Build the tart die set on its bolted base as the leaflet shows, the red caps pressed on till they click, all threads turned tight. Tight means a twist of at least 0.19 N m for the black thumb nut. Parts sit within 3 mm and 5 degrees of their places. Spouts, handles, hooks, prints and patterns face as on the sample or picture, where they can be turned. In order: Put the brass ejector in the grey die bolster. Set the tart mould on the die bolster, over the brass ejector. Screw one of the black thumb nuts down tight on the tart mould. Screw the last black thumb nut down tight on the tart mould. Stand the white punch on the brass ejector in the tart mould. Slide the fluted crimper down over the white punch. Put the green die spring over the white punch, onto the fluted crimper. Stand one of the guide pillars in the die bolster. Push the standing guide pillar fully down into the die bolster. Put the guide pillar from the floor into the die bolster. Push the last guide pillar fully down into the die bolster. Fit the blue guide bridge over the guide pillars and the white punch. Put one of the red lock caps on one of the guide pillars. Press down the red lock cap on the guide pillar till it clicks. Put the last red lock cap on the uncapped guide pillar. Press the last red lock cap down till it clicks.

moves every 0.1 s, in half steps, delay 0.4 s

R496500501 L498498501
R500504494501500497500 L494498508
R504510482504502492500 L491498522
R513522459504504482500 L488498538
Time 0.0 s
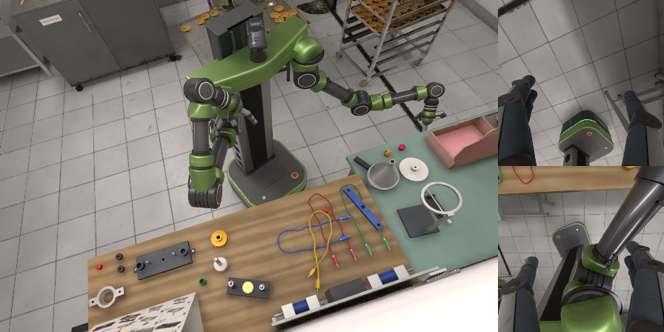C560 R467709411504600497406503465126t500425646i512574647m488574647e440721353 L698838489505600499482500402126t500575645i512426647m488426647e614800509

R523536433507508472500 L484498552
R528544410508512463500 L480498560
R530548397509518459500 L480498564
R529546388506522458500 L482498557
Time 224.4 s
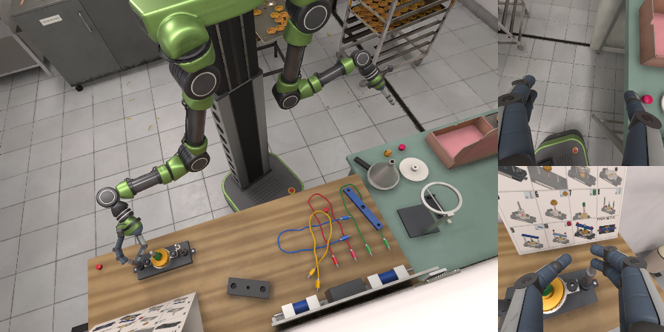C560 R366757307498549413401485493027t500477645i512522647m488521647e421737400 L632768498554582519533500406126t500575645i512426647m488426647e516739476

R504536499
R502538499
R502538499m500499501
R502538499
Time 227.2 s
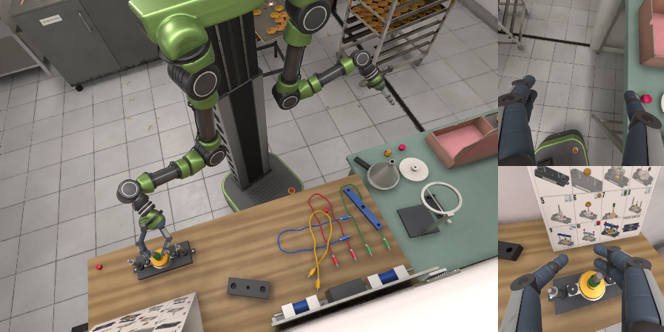C560 R394750311502558418401488489037t500472646i512527647m488526647e436740409 L632768497554582519533500406126t500575645i512426647m488426647e516739476

R638496531519490500500
R638500533522490501500
R638502533522492501500
R638506533520492502500
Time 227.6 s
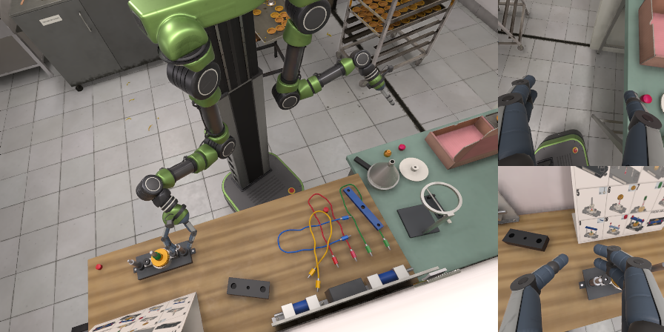C560 R418748316505566425402489484037t500472646i512527647m488527647e446741417 L632768497554582519533500406126t500575645i512426647m488426647e516739476

R636508533520490502500
R636510533520490502500
R636512533520490502500
R636514533520492502500
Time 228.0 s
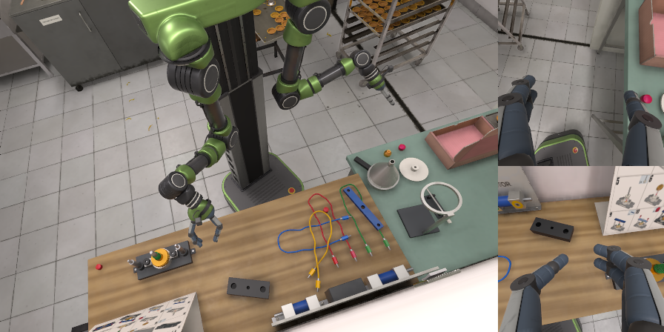C560 R441749321507575435403491478037t500472646i512527647m488527647e449740426 L632768497554582519533500406126t500575645i512426647m488426647e516739476

R634516534520492502500
R634518534520492502500
R634520534520490502500
R637522535520490504500
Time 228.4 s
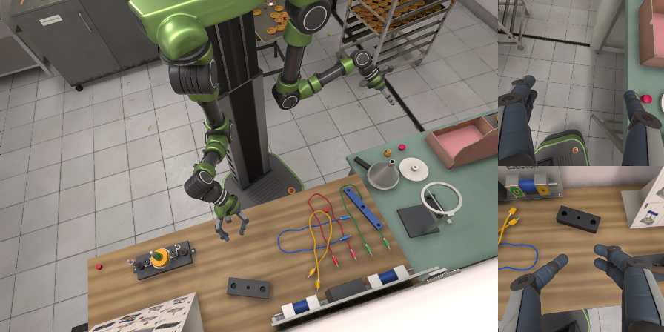C560 R464751326509582444404492473037t500472646i512527647m488527647e446740431 L632768497554582519533500406126t500575645i512426647m488426647e516739476

R637522535520490504500
R635526536520492504500
R635526536520492504500
R635528536518492504500
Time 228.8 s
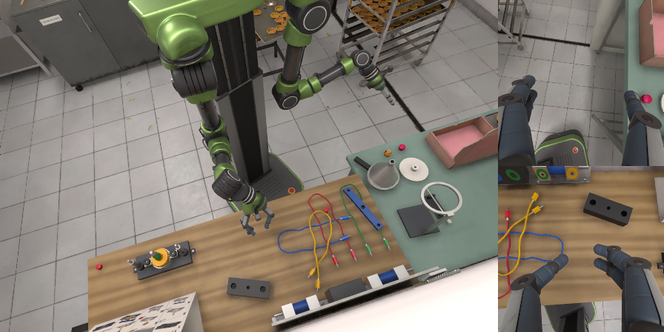C560 R487754332510588454406493468037t500472646i512527647m488527647e441740428 L632768497554582519533500406126t500575645i512426647m488426647e516739476

R633530536518490504500
R633532536518492504500
R631534537520492504500
R632534539521492505500
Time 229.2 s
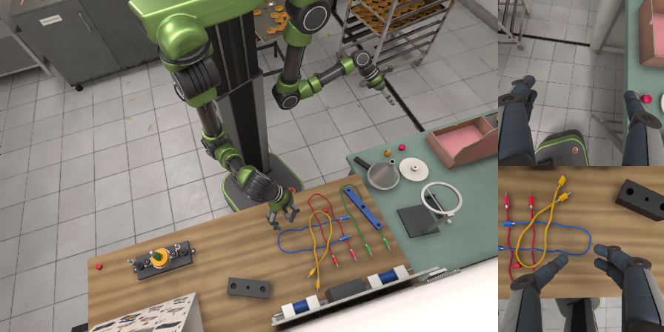C560 R510758338509593465407495463037t500472646i512527647m488527647e443741417 L632768497554582519533500406126t500575645i512426647m488426647e516739476

R631536537521492505500
R632538539519492506500
R630540540518492504500
R628542540518490504500
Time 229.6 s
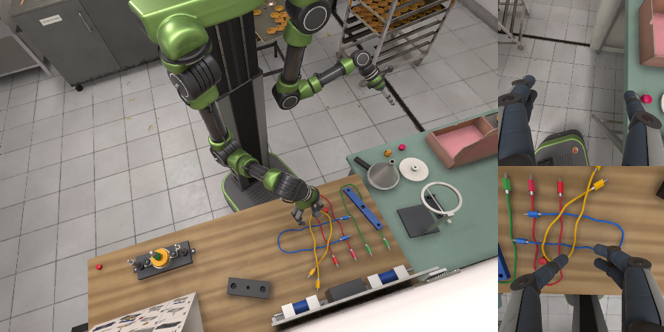C560 R533764344507597476409496458037t500472646i512527647m488527647e453740407 L632768497554582519533500406126t500575645i512426647m488426647e516739476

R628542538518492504500
R628544538516492505500
R626546539515494506500
R619548539511494502500
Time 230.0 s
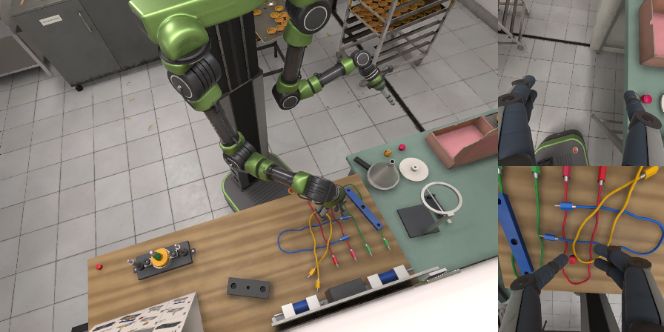C560 R555771351503599487411497454037t500472646i512527647m488527647e467737399 L632768497554582519533500406126t500575645i512426647m488426647e516739476

R605546536509496501500
R581538527
R555528517
R529516509
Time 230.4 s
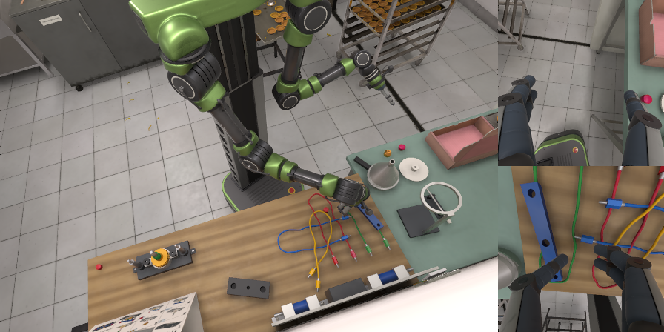C560 R577778358500600497414498449037t500472646i512527647m488527647e484730393 L632768497554582519533500406126t500575645i512426647m488426647e516739476

R510506503
hold
hold
hold
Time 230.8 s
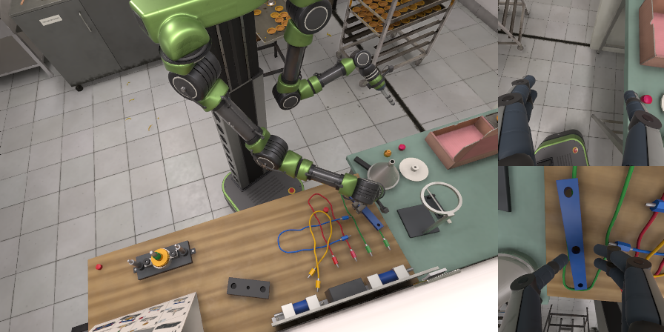C560 R591785362499600500414499448037t500472646i512527647m488527647e497721391 L632768497554582519533500406126t500575645i512426647m488426647e516739476

hold
hold
hold
hold
R496498499
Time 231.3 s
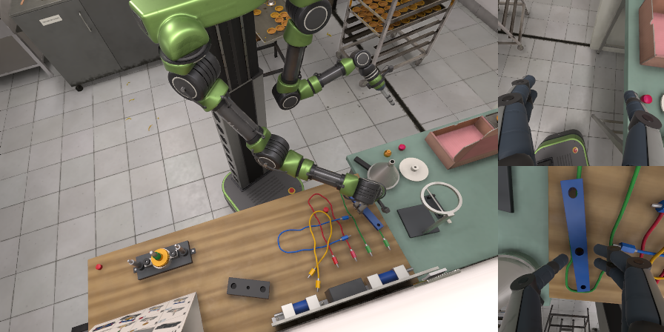C560 R592785363500600500414500448037t500472646i512527647m488527647e498720390 L632768497554582519533500406126t500575645i512426647m488426647e516739476

R495498498
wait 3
R498510505
R497522510
R498534511500502500500
R499536509t500504500i500495500m500496500
